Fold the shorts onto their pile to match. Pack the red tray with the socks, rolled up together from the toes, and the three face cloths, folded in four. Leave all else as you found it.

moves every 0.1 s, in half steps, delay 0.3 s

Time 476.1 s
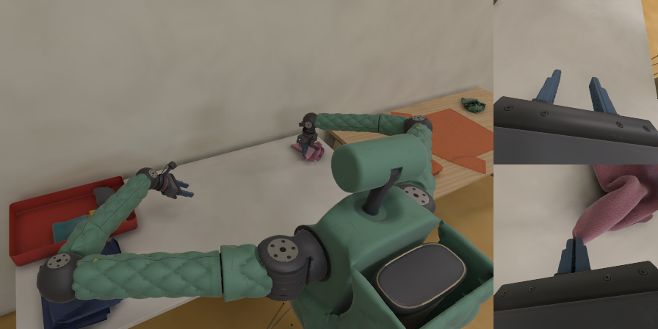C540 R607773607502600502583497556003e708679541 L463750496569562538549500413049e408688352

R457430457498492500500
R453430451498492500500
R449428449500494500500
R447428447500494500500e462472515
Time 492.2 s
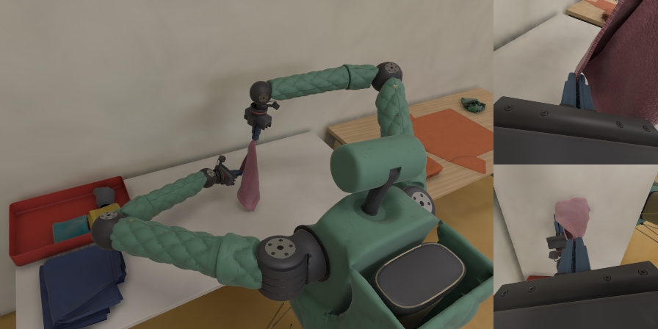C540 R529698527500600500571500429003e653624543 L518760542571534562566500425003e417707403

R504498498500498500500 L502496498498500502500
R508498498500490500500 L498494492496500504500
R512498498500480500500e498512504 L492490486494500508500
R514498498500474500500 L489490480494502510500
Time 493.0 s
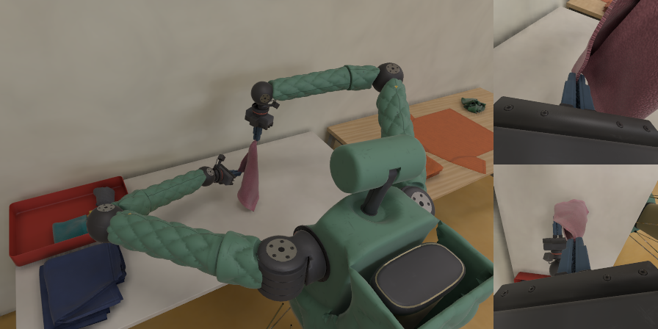C540 R531698527500600500581500441003e655625543 L516758539570540560565500424003e415698403

R516500498500462500500e504520508 L485486474490504514500
R516498498500462500500e504518508 L485484474490502514500
R516500496500462500500e504520508 L483484474490502514500
R516500496500462500500e504524510 L483484474490504514500
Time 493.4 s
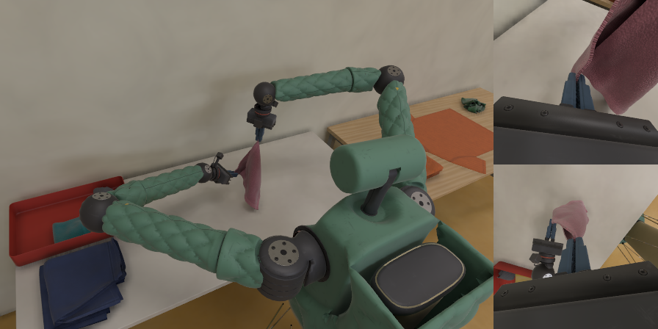C540 R533698527501600500592500462003e657628544 L512756534567549556564500423003e414685403

R516502496498462500500e504524510 L485484474490504514500
R514502498498462500500e502522508 L485482474490504514500
R514502498500462500500e502522508 L485482474490504514500
R514502496500462500500e502522508 L485482474488504514500
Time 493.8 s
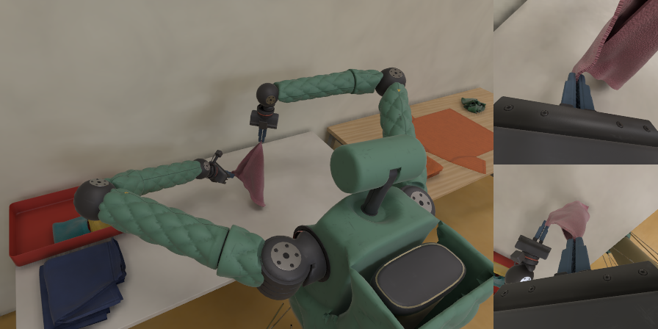C540 R536699526500600500599500489003e660630545 L507754529563559551562500422003e414670402

R512502496500462500500 L487480474490502514500
R512506496500462500500 L487482472490502514500
R512506496500462500500 L485480474490504514500e502482496
R512504496500460502500 L485478474490504514500e498498492
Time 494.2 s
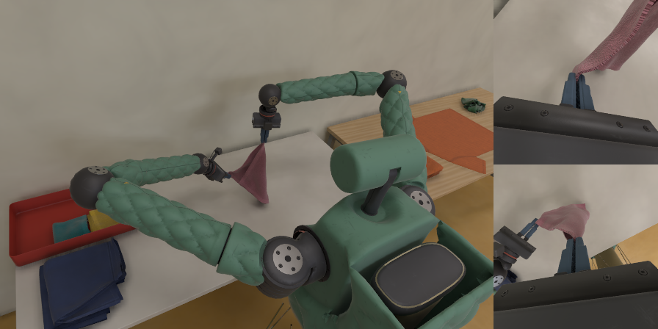C540 R538700526501600500599500516003e662633546 L504750524558568544560500420003e415658401

R512504496500462500500 L487480474490504514500e494506488
R510506496500462500500 L489480474490504514500e496506492
R510508496500462500500 L489478474490504514500e500498496
R510508496500462500500 L489478474490502514500e498498494
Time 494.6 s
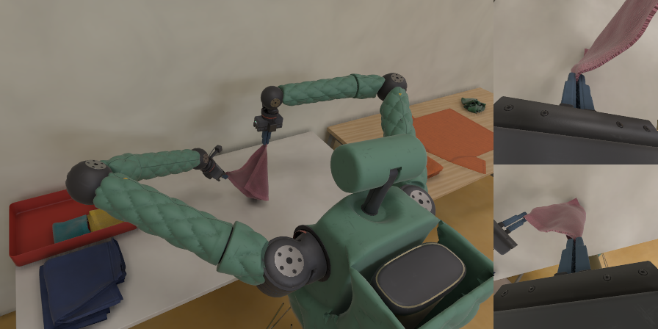C540 R540701525500600500590500543003e664636547 L500747518552576538559500419003e416650398

R510506496500462500500 L489478474490502514500e496506494
R508506496500462500500 L489476474490504514500
R508510496500462500500 L489476474492504514500
R508510496500462500500 L491476476492504514500
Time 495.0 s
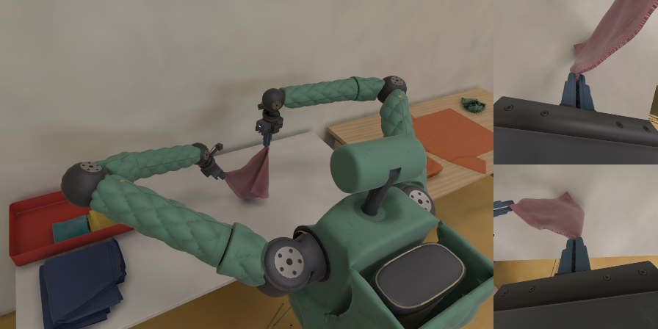C540 R542704525500600500575500566003e666639547 L497743513545584532558500418003e415648394

R508508496500462500500e496518506 L493476476490504514500
R508510496500462500500e496516504 L495474476490504514500e504490506
R506510494500462500500e496518506 L493474476490502514500e500506504
R504512494500462500500e494522506 L493474476492502514500e500502504
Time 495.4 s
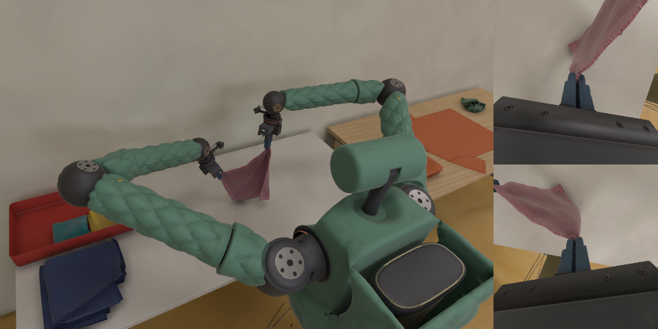C540 R543706524500600500554500584003e666643548 L494738508537589525556500417003e415644391

R504510494500462500500e492518506 L491474476492504514500
R504510494500462500500 L493474476492504514500
R504510494500460500500 L495474474490504516500
R504512494500462500500 L497474476490502516500
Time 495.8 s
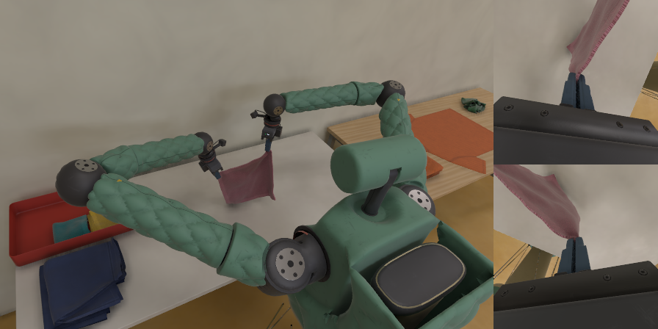C540 R543709524501600500529500596003e667645549 L492734503529594519554500416003e416642389

R504512494500462502500 L497474478492502514500
R502512494500464502500 L497472478492504514500
R500512494500464500500 L497474476492504514500
R500512494500464500500e488514504 L497474478492502514500e514472516
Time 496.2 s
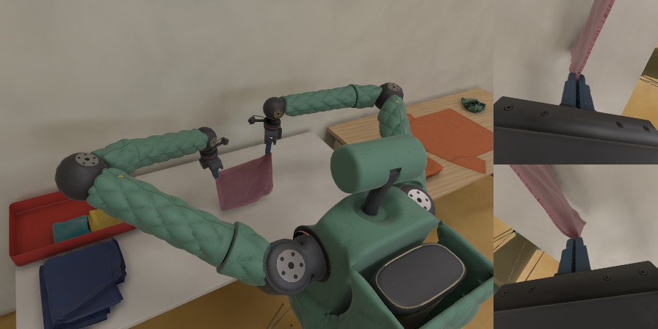C540 R544712523501600500501500600003e666648550 L490729498519598512553500415003e417636388

R500510494500464500500 L497476480492502512500e516472516
R502510494500468500500 L499474480492504512500
R502510492500470500500 L498476482494504512500
R502508494500472500500 L498476484494502512500e506492514
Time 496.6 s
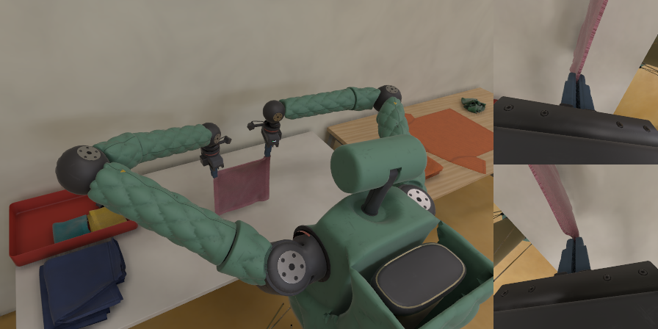C540 R543715522500600500475500597003e666651551 L489724494510599506551500414003e420630388

R502508494500476500500 L498482484494502510500e502504516
R502504496500484500500 L500488490e500508514
R500500498
hold
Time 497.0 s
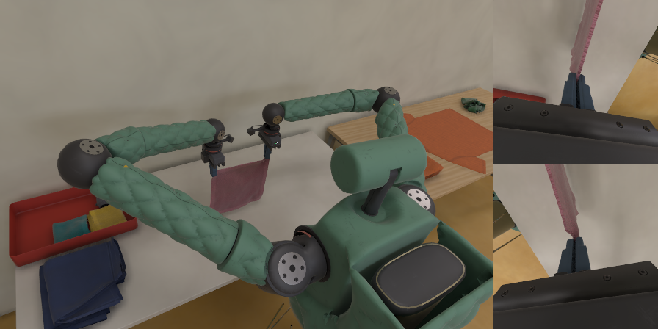C540 R543717521500600500455500589003e665653551 L488719490502600501549500413003e422625388

hold
L502498498
hold
hold
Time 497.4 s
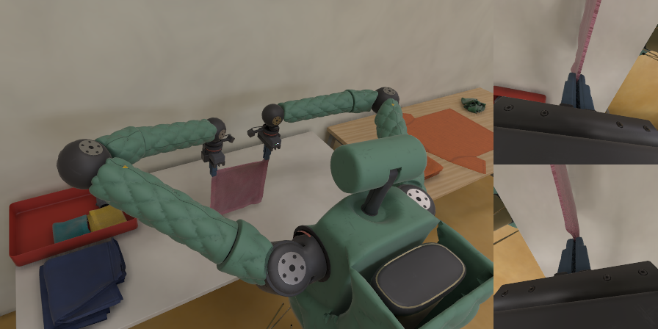C540 R543718520500600500451500587003e665654551 L488719490500600500549500413003e422626388

hold
hold
hold
hold
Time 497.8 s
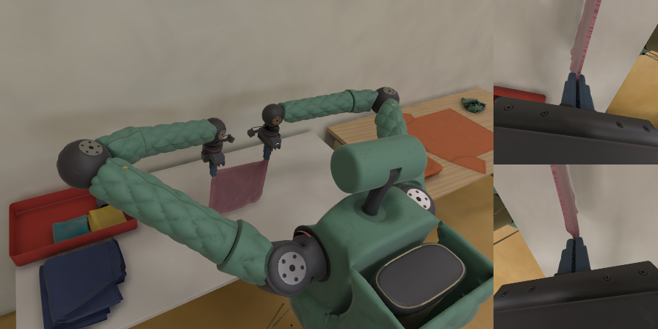C540 R543718520500600500451500587003e665654551 L488719490500600500549500413003e421626388

hold
hold
hold
hold
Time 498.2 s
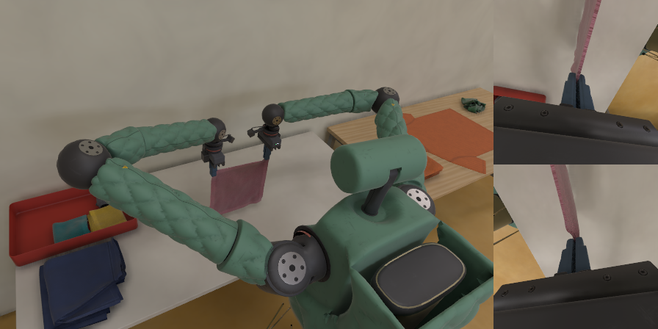C540 R543718520500600500451500587003e665654551 L488719490500600500549500413003e421626388

hold
hold
hold
hold
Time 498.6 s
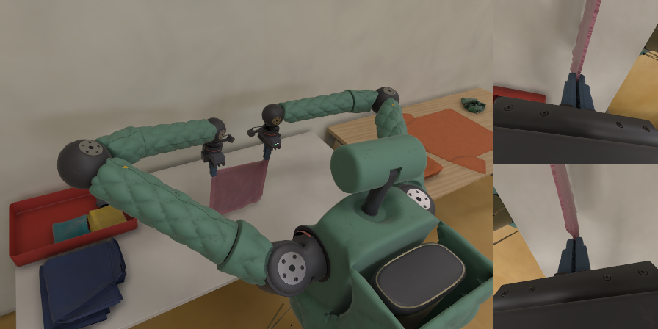C540 R543718520500600500451500587003e665654551 L488719490500600500549500413003e421626388

hold
hold
hold
hold
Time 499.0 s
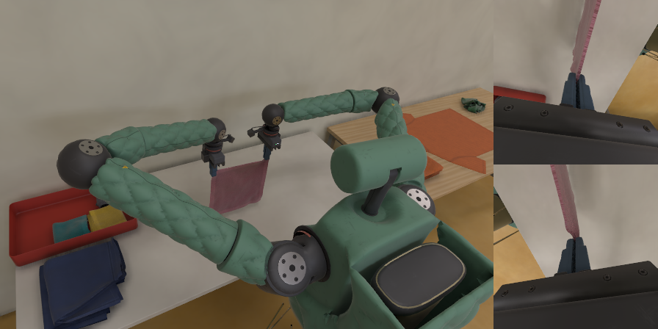C540 R543718520500600500451500587003e665654551 L488719490500600500549500413003e421626388

R502520502 L500522500
R502542506 L498546504
R500550510 L496554508
R496540514e488522506 L494544514e499520532
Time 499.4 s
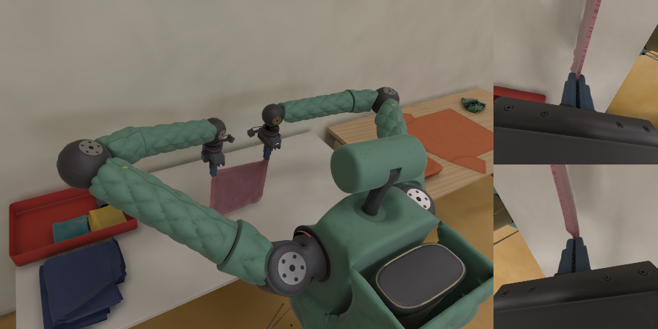C540 R543718520500600500451500587003e665654551 L488719490500600500549500413003e421626388

R492528518 L492530518e501516532
R489518522 L487520522e495534530
R487514528 L485514526e489550528
R481514536 L481514534e493544532
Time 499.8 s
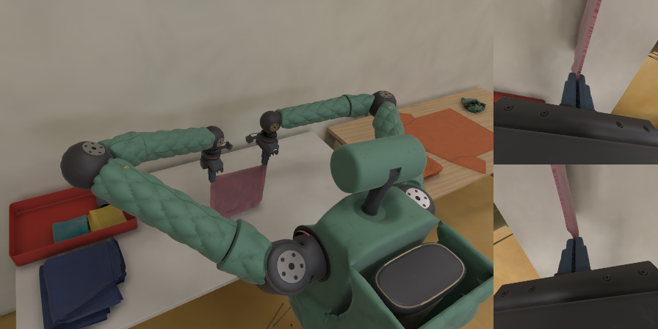C540 R542728523500600500451501587003e664659552 L486730492501600500549500413003e421630392

R479514539 L477514539
R479516541 L477516541
R479522541 L479522541
R479528541 L479528541
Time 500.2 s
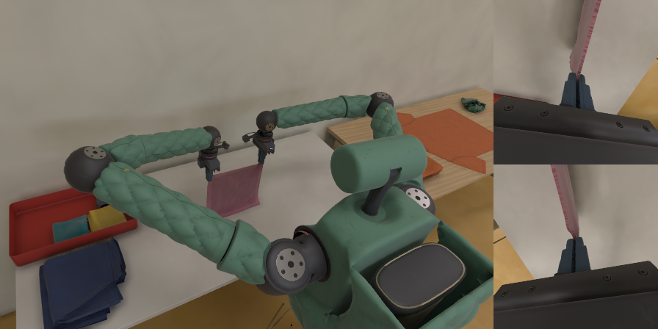C540 R538731530500600500451501587003e662661553 L482734498501600500549500413003e419637396

R479536541 L477534541e509522546
R479540543e466524503 L477540541
R479542541 L479542541
R479544541 L479544539
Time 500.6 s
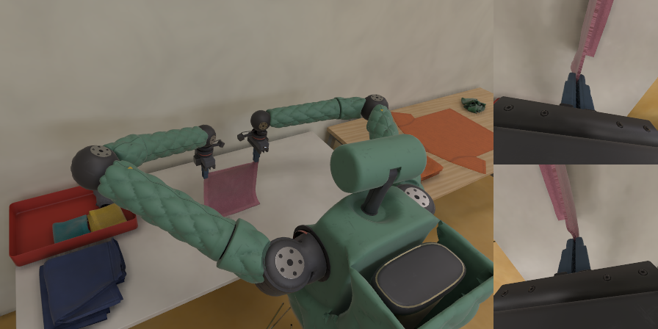C540 R533737539500600499451501587003e658664554 L477740508501600500549500413003e420641402

R481542538 L481538538
R483540534 L481538534e511528548
R483536532 L481536532
R485536530 L485536530
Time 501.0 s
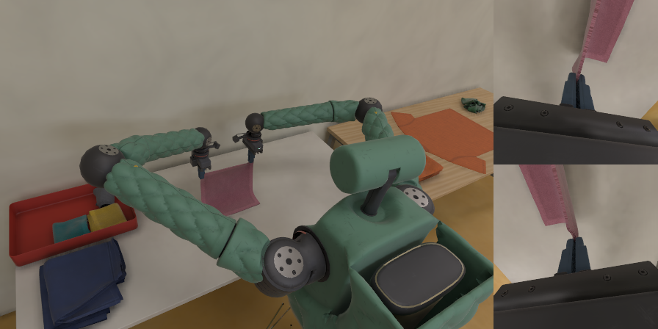C540 R528747548500600499451501587003e653669554 L472749517501600500549499413003e421645409

R487538528 L485538528
R487534526 L487532526
R494520516 L492518516
hold
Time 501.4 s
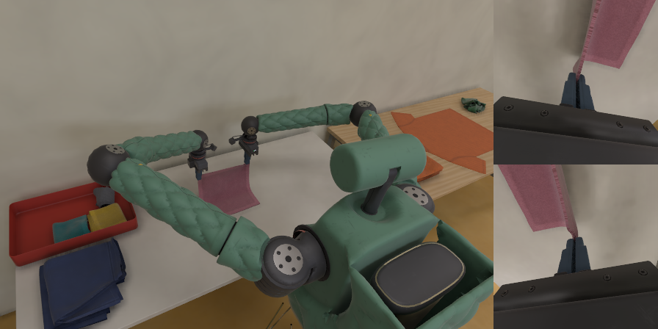C540 R524755555500600499451501587003e649673555 L469758524501600500549500413003e422650416

hold
hold
hold
hold
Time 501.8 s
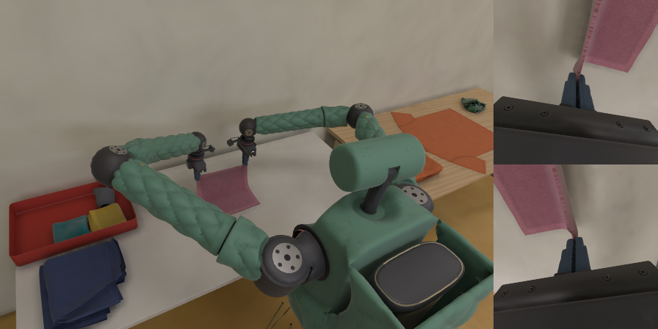C540 R523759558500600500451500587003e647677555 L467762527501600500549500413003e423653419

R511504480510500504500 L513504480508500506500
R523510463518500508500e522502501 L523508461516500510500
R531512451522500513500e528500501 L529510449522502513500e481520465
R531510451522500513500 L529510449522502513500e479534465
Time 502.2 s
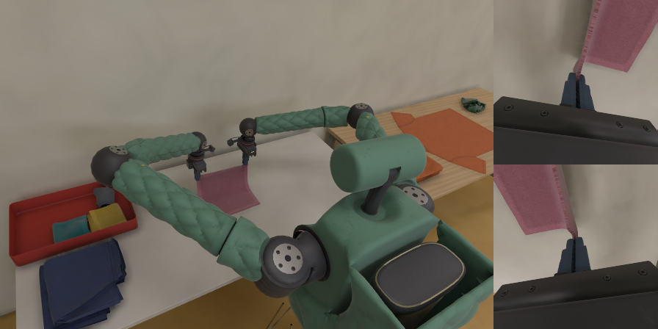C540 R523759558500600500451500587003e647677555 L467761526500600501549500413003e423653419

R529518451522500513500 L529518449522500513500
R527524451524500513500 L529522451524500515500
R529530453526500515500 L527526453526500515500
R529530455526500515500 L529528455526500515500
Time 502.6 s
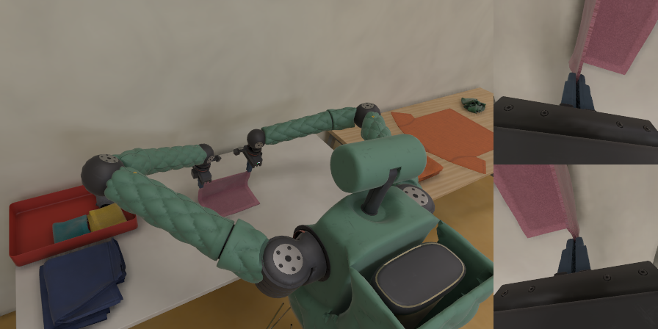C540 R528762548491598516452482586003e654675555 L473764516492598516548518414003e419655410

R529534455526500515500 L529530453526500515500e483566476
R527538455526500515500 L527534455526500515500e483582476
R523540461526500513500 L521538461526500515500e488576484
R521542467524500513500 L519538466524500515500
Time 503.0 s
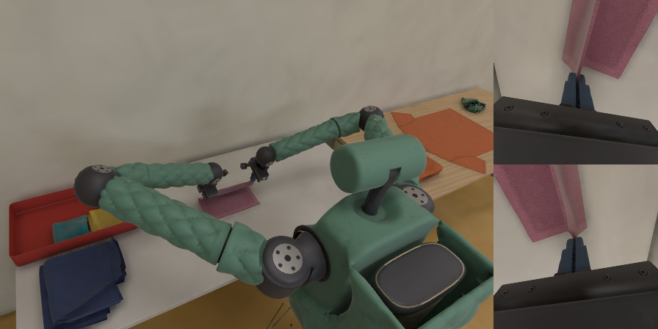C540 R534769538482593533455462581003e659679554 L478770507482593533545538419003e416659404

R519542472522500513500e492546498 L519538470522500513500
R517540478518500510500e492540498 L517534476520500511500
R513536480516500508500 L513534480516500508500
R512536482516500508500 L512532482516500508500
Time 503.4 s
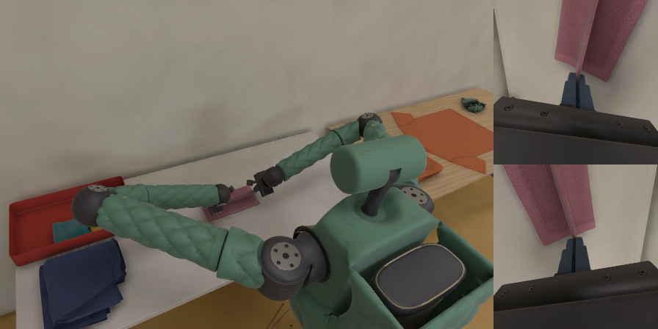C540 R538778530473583548459445573002e660687554 L482778499473583548541555427003e413674399

R510534486516500508500 L508530486516500510500
R508532490516500508500 L506528490516500510500
R504518494510500506500 L504516496
L504506496504500502500
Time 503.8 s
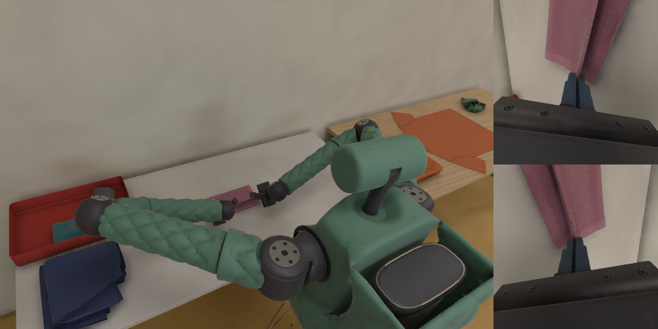C540 R540786526468575557463434566002e659695554 L485786495468575558537566434003e412684398

hold
L502496498
hold
hold
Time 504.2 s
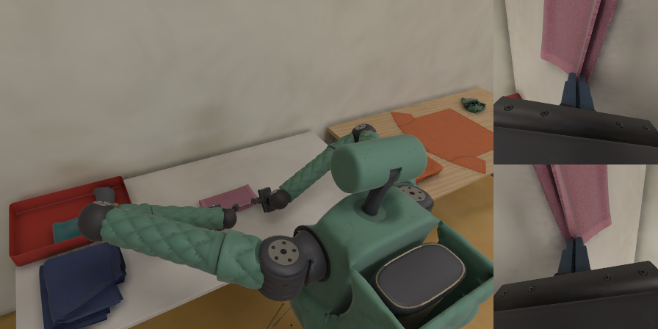C540 R541789525465571562465429562002e658701553 L485789494466571562535571438003e413690398

L500498500
R500498502 L498498500
hold
hold
hold
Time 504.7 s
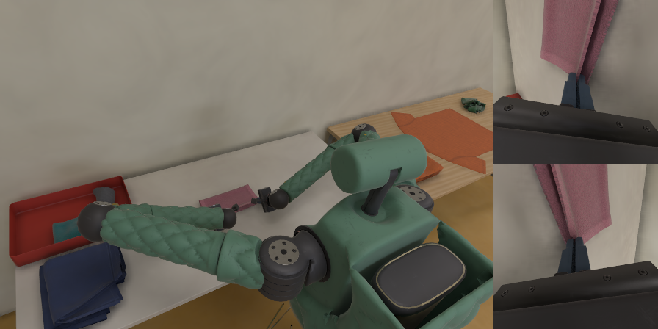C540 R541789525465571561465430562002e658701553 L485789494466571562535571438003e413690398

R502498500500500500510 L500496500500500500510
R500498500500500500512 L498496500500500500511e500510496
R498496502 L498496502e500512496
R496494502502500500508 L498496502500500502508
R498492502 L500492504
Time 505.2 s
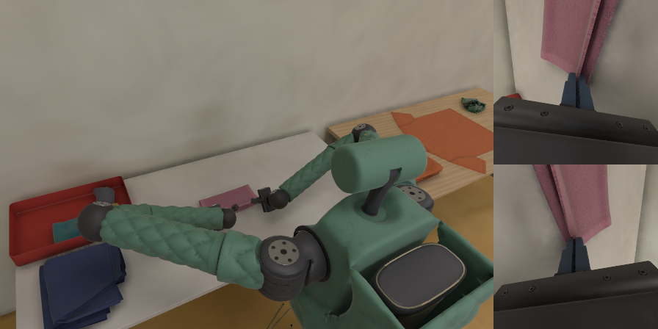C540 R540789526465571561465430562011e658701553 L485789494466571562535570438003e413690398

R500492502 L500492502
R504492498 L504492498
R506492492e498494502 L506492492
R510494484e494498500 L512492482
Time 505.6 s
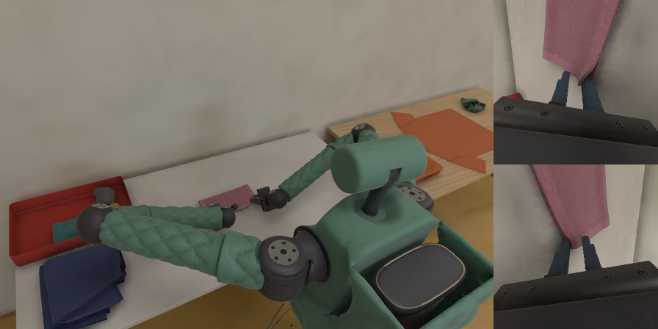C540 R539789526466571562465429561022e657701553 L484789495466571562534571438022e412690397

R515494476e498502500 L515494476500500500503
R521494467e498508498 L521496469
R523494465 L523496465
R515496476 L515496474
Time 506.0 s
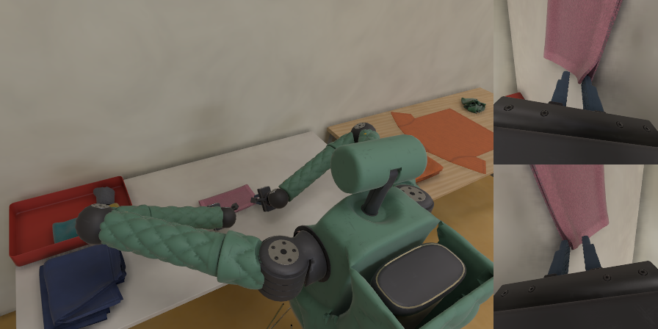C540 R540788525465571562465429561022e657700553 L485788494466571562534571438022e412690396

R506498490 L506496490
hold
hold
hold
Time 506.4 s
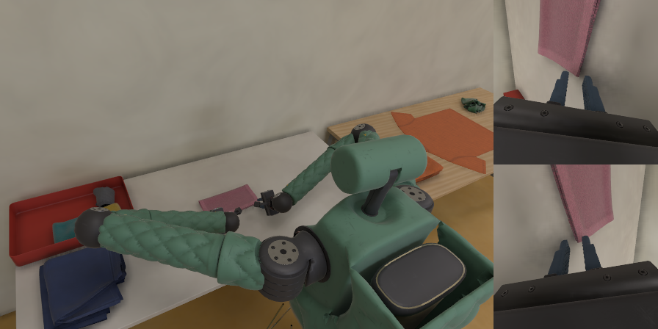C540 R544787519465571562465429561022e657701553 L488787487466571562534570438025e412692394

hold
hold
hold
R506486500490500502503 L500486496498492492500
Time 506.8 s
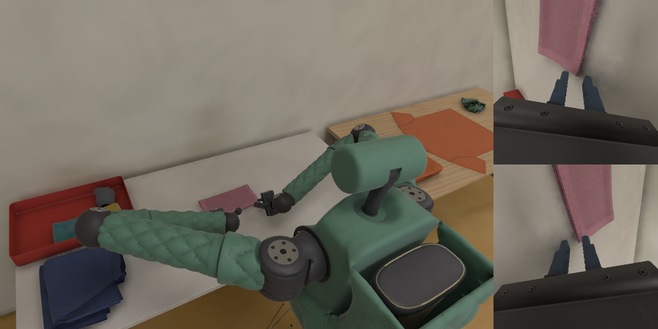C540 R544787519465571562465429561022e657702553 L488787487466571562534571438025e412692394

R510474502482500502504 L498476494494484484503
R514468506480498501500 L498472494493482480500
R516468508480498501503 L498474496493482480504
R518470510480498501500 L498476496493482478500e498482490
R522472511478498501500 L498478496491480478500e496480492
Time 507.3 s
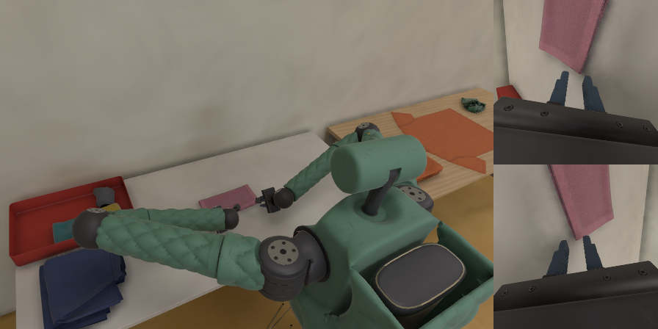C540 R544785519465574557466433566025e661699553 L487785487467574558542567439025e411691392

R524476515478498501500 L498482496491482480500e496484492
R524476517478498503504 L500484498493480480500e500490498
R526480517480498505500 L500488500493476480500
R528482519480496507500 L498490500492472482503
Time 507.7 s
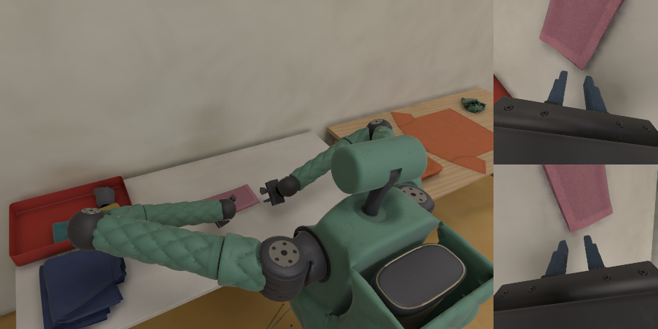C540 R548779522463582543465445576028e673693552 L487780486472583548562554443029e410687389

R531484521480492507500e572474482 L498494502492470482500
R533484523480492509504 L498494504492468482504
R537484527480492509500 L496494506492466482500
R541486529480492509503 L494494506492468482500
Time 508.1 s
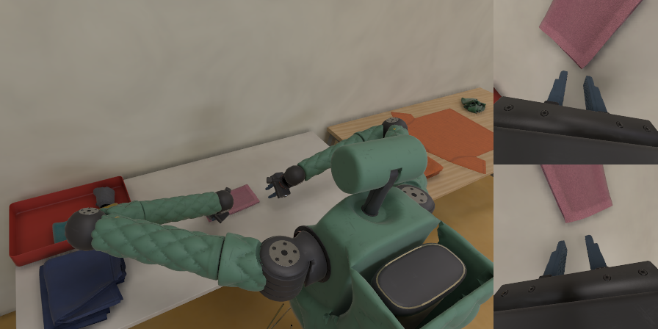C540 R554775526459586530465455582032e687688549 L486778486476589539578542453031e410685387

R545482533480492509500 L492494508494468482500
R545484533480494509503 L490494510494468482500
R549484537480494509500 L488494512492468482500e502500510
R551486539480492509503 L486494514492468482503e504496514
